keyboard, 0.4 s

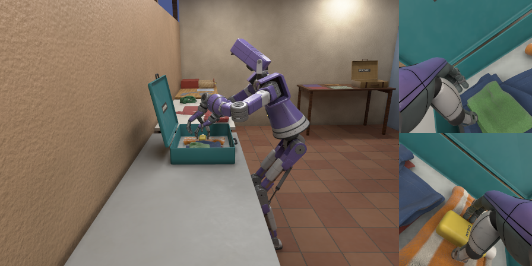R 10 636 2066, -7 100 0, -100 -7 2, 62, tips 15 8 124, 21 85 125, 4 86 125, -13 87 121. L -30 505 1789, 14 99 0, 99 -14 -2, 51, tips 14 -14 124, 21 -80 126, 4 -80 125, -13 -80 122. Base. Camera 683, -1 28 96, 100 2 0

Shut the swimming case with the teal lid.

R> r31
